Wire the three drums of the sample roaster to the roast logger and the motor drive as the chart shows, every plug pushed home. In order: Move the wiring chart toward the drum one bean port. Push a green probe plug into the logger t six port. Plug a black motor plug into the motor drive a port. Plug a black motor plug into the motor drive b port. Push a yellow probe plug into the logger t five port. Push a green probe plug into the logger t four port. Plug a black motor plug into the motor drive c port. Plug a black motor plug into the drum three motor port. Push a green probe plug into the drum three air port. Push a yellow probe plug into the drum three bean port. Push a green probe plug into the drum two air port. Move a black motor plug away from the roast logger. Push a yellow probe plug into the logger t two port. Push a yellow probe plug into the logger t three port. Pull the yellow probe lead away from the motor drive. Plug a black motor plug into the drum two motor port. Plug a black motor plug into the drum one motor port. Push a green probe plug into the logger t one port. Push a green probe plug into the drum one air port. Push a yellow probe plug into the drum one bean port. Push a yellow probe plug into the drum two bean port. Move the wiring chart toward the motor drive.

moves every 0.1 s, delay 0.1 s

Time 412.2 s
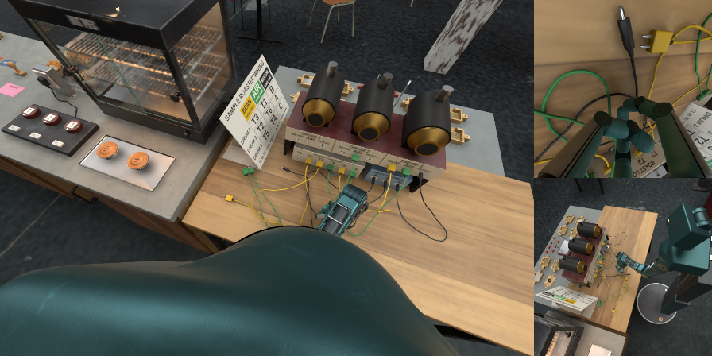C561 R553703325469586541447448567012t500529604i508504649m495503648e521640261 E519560

R486498512507515505500t500500501
R488500508506512504500t500500502
R491501506505509503500
R494501503503505502500
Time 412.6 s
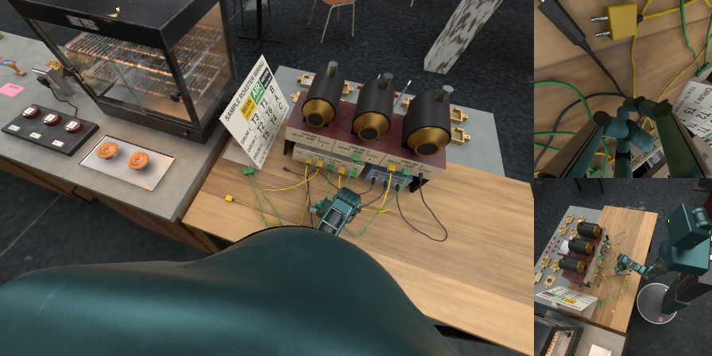C561 R548702329473580553463440571013t500529606i508504649m495503648e517642258 E519560

R497501502502502501500t500500498
R499500501501501500500
hold
R500500500
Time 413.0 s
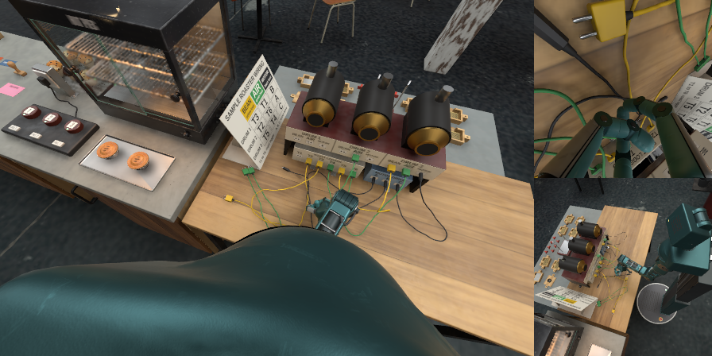C561 R547702329473579555465439571013t500529605i508504649m495503648e517642257 E519560

hold
Rt500500501
hold
Rt500500502i506504503m494503503
Ri509505503m489506504
Rm489506504
Rt500500498
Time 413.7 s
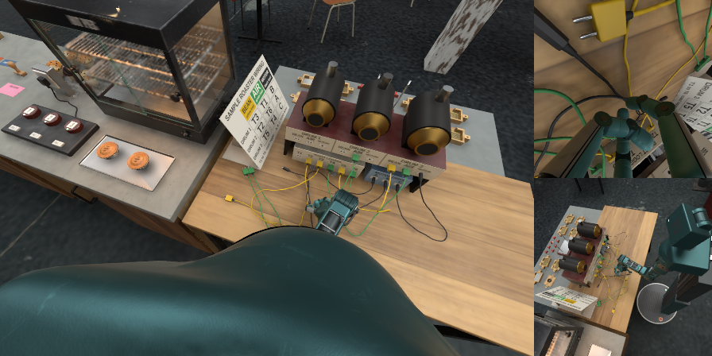C561 R547702329473579555465439571024t500529607i515509652m487508652e517642257 E519560

Rm496502501
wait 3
Rt500500501
hold
Rt500500502
hold
hold
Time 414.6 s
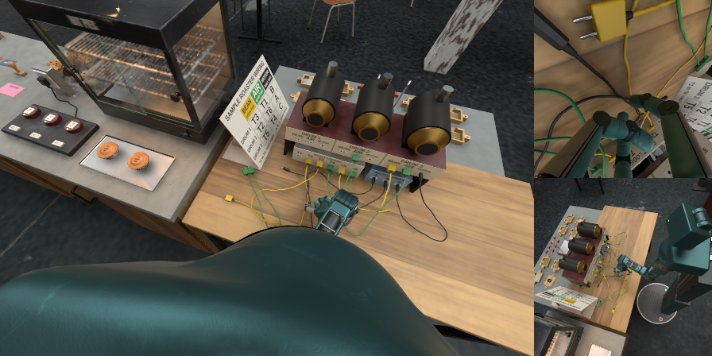C561 R547702329473579555465439571029t500529606i517510652m483510653e517642257 E519560

R500504501500501500500
R499508501500502500500
R499510501500503500500
R499511501
R500511501
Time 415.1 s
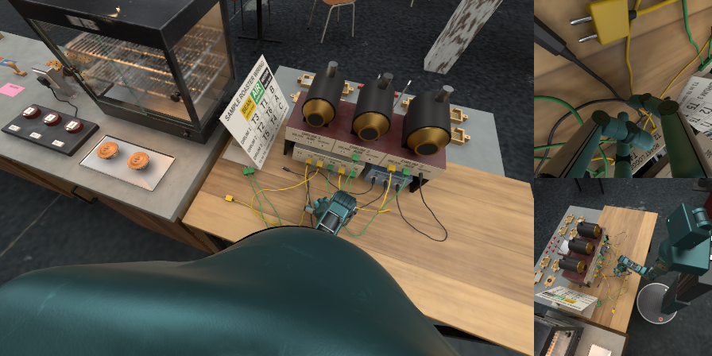C561 R547705330475579556467438572029t500529607i517510652m483510653e517642257 E519560

R500509501500501500500
R500506500
R500503500
Ri501500501m499501500
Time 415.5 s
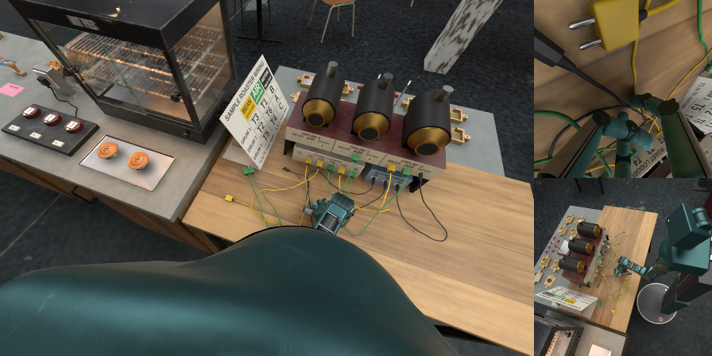C561 R547708331476579557468438572029t500529606i517510652m483510652e517642258 E519560

hold
Rm498501500
Ri502501502
Rm500500501
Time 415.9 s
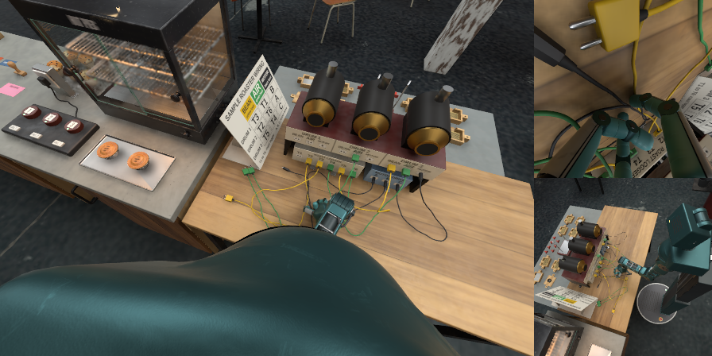C561 R547708330475579557468438572030t500529607i517510653m482510652e517642258 E519560

Rm501500500
R499503500i502501500m508495500
Ri499500500m516491491
Ri485491493m516491491
Rm513493495
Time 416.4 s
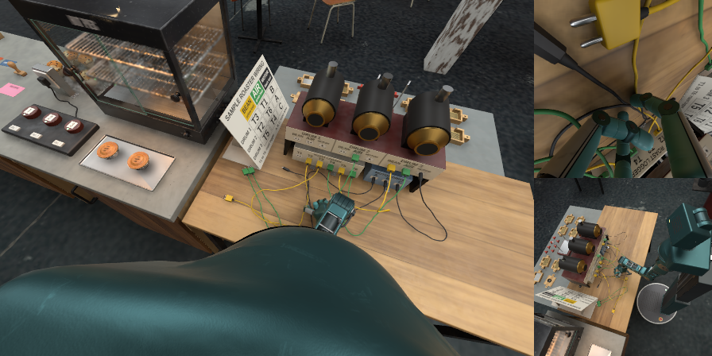C561 R547708331476578557468438572025t500529606i517510653m489506650e517642258 E519560

Rm515491489
Rm512493490
Rm514492488
Rm512493489
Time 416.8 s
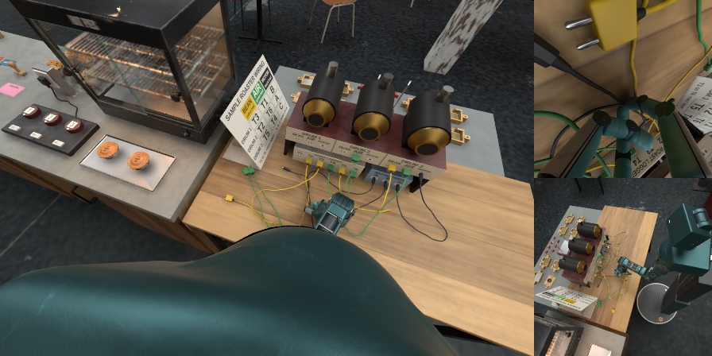C561 R547708331475578557468438572013t500529607i511507650m498501646e517642258 E519560

Rt500500498m511494491
Rt500500497m510494491
Rm509495492
hold
Rt500500501
Ri504502500m493504506
Rt500500502i507504500m488507507
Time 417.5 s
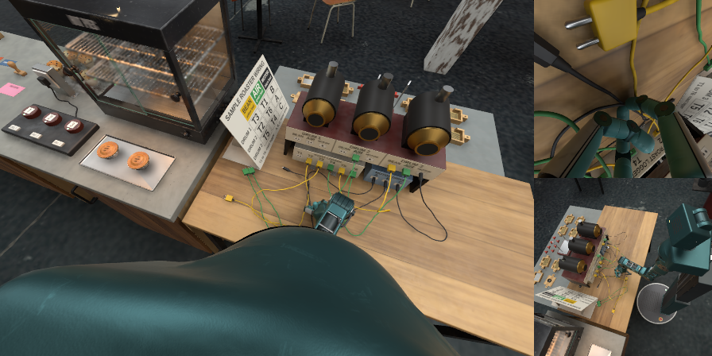C561 R547708331475578557468438572015t500529605i513507650m497502646e517642258 E519560

Rt500500502i508505499m488507507
Ri504502500m483510509
Ri499499501m483510508
Rt500500498i497498501m483510507
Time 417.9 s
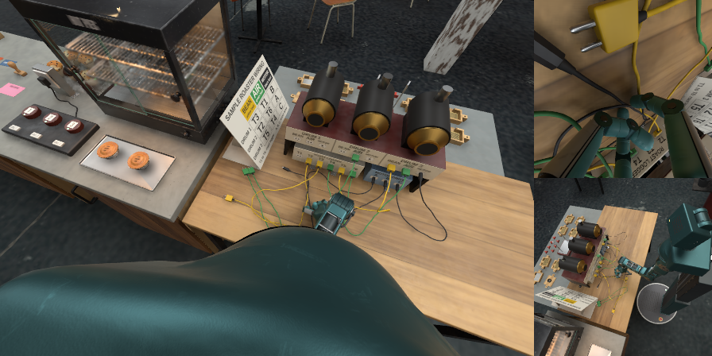C560 R547708331476579557468438572026t500529607i518510650m488507651e517642258 E519560

Rm483510506
hold
Rm496502503
Ri499499499m504498500
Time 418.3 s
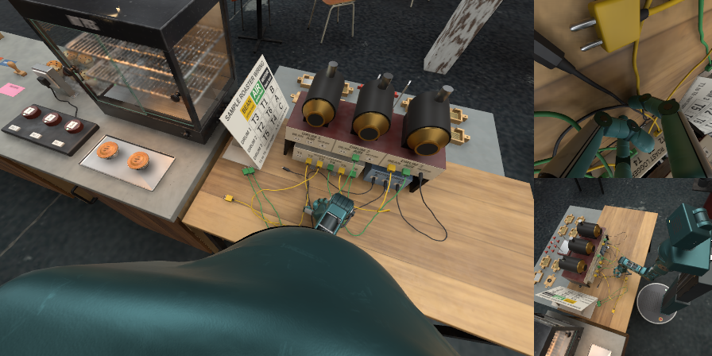C561 R547708331476578557468438572035t500529604i515509650m474515657e517642258 E519560

Rt500500501i498499500
Rm504498500
Rt500500502
hold
Ri500500499
R498501499
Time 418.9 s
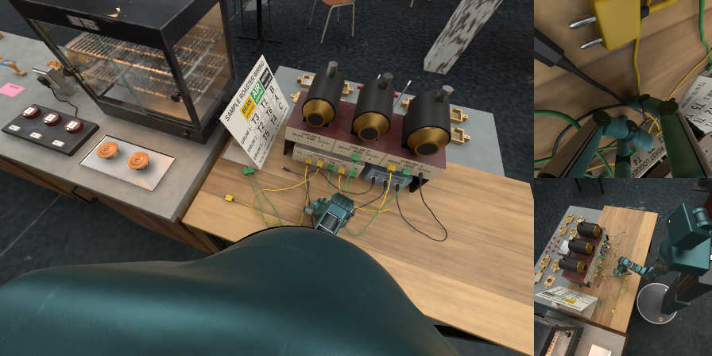C561 R547708331476578557468438572034t500529606i514508650m474515658e517642258 E519560

R497501499
hold
R498501499m502499500
Ri500500501
Rm502499501
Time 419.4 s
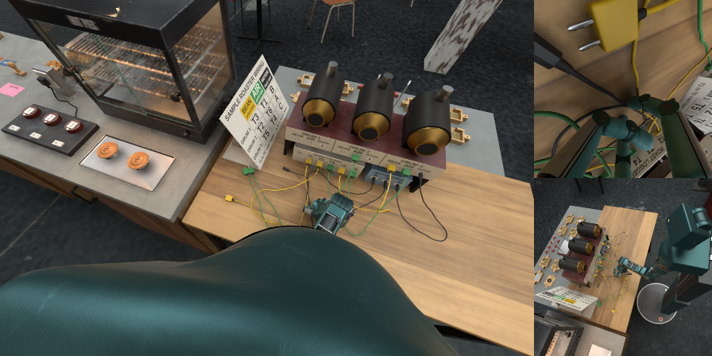C561 R547708330476579557468438572034t500529607i514508650m474515659e517642257 E519560

hold
R500500500500500500500
Rm501499500
R499500501499500501500
Rm501500501
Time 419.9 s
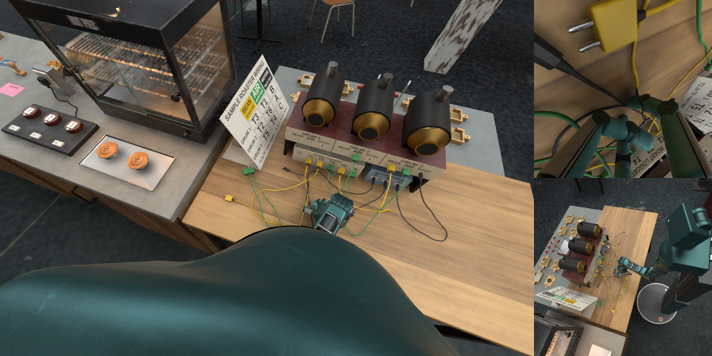C561 R547708330476579557468438572034t500529607i514508651m475515659e517642257 E519560

hold
hold
hold
Ri486492493m492505498
Ri484491490m505497497
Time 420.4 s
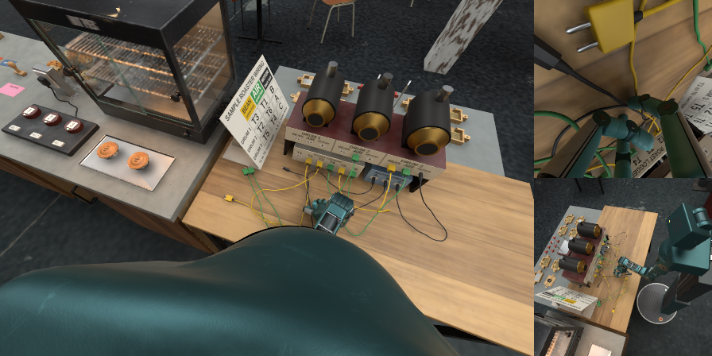C561 R546708330475579556469438572032t500529607i512507649m474515660e517642258 E519560

Ri485491490m513492496
Ri488493492
Rm510494497
hold
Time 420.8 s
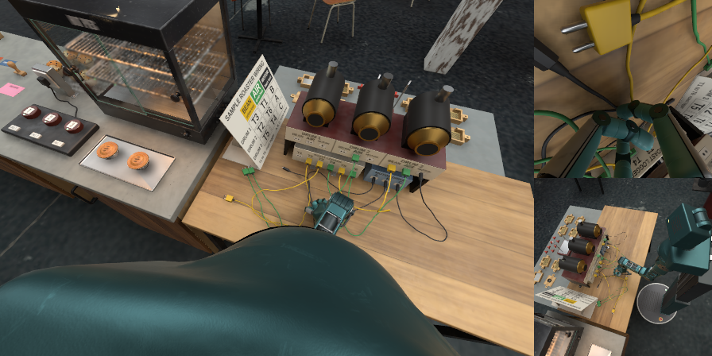C561 R546708331476579557468438572021t500529607i496498640m481511657e517642258 E519560

hold
R499502499
Rt500500498
Rt500500497
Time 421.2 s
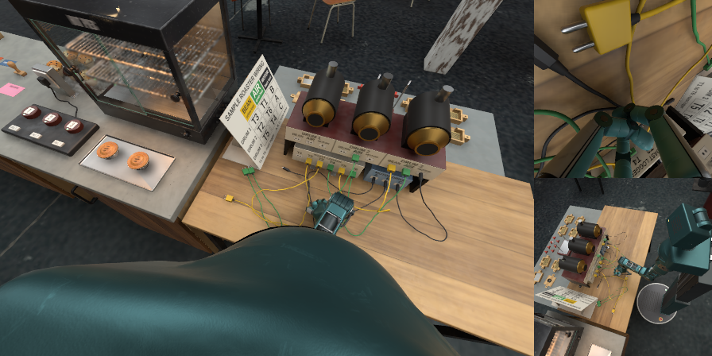C561 R546708331476579557468438572022t500529605i493496638m483510656e517642258 E519560

hold
hold
R499499499t500500501
R499496499
R500494500t500500502m503498499
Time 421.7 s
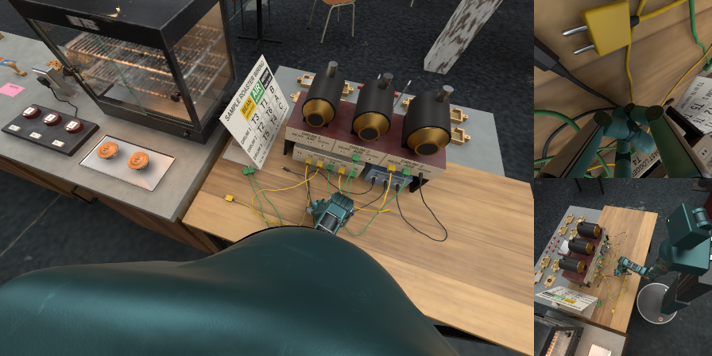C561 R546707330475579556469438572020t500529605i492496638m486508655e516642257 E519560

R500494500t500500502
hold
hold
Rt500500498
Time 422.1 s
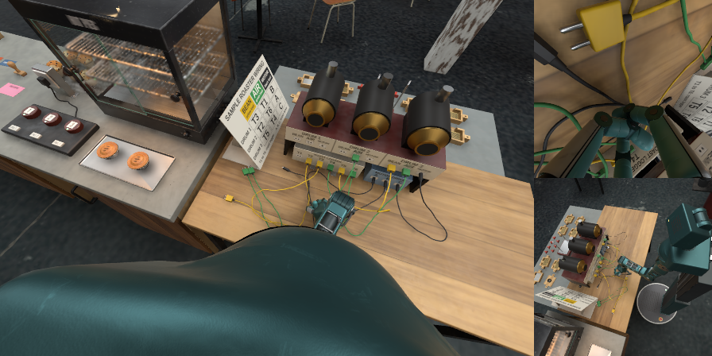C561 R546706330475579556469439572019t500529605i492496638m487508655e516642257 E519560

hold
Ri507504508m495503499
Ri515509511
Ri515509511m496502498
Rt500500501i514508507
Ri513507505m500500499
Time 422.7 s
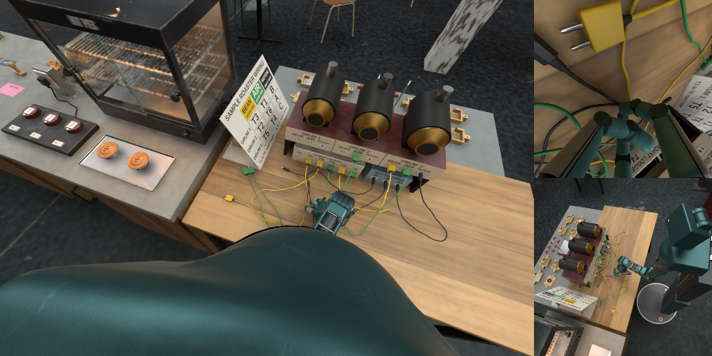C561 R546706330475579556469439572022t500529605i508505650m483510653e516642257 E519560

Rt500500502
hold
hold
Rt500500498
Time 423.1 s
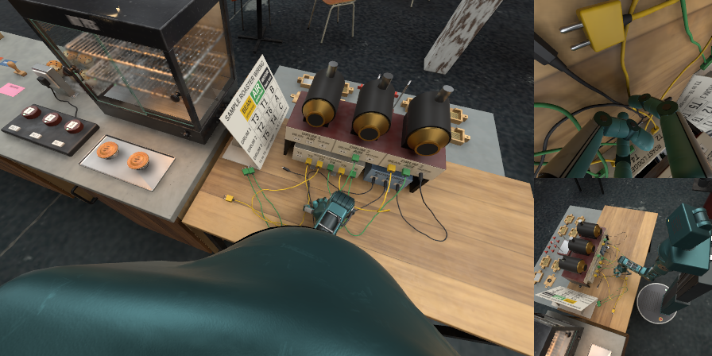C561 R546706330475579556469439572029t500529605i517510652m483510653e516642257 E519560

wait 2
R502501500
R504503500500501500500
R504505500t500500501
R503505501
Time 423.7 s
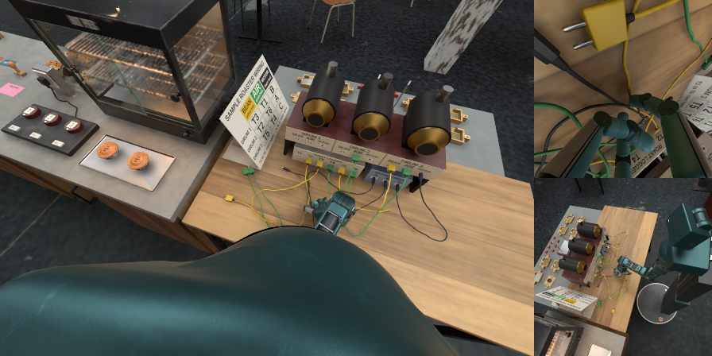C561 R547706330476579556469439573029t500529604i517510652m483510653e517642258 E519560

R502504501t500500502
R501502500
hold
hold
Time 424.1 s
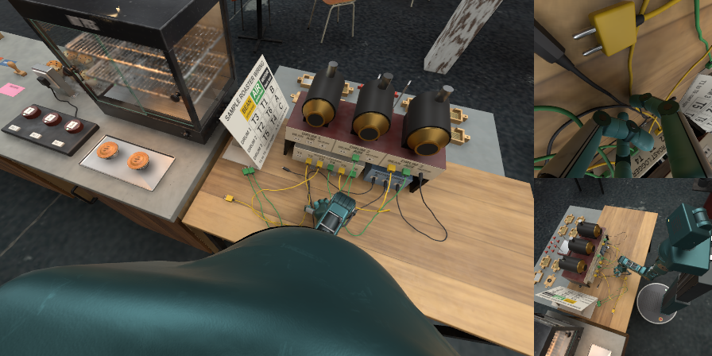C561 R548708330476579557469438573030t500530606i517510652m483510653e517642258 E519560

hold
hold
hold
Ri495497500m505497500
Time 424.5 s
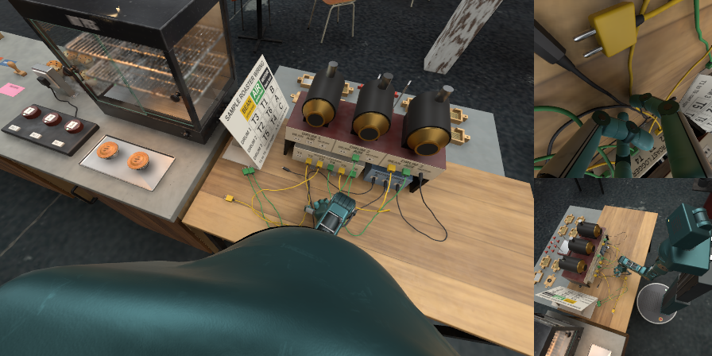C561 R548708330476579557469438573029t500529607i517510652m483510653e517642258 E519560

Ri484491492m516491492
Ri484491491m516491491
Ri484491490m516491490
Ri488493493m511493493
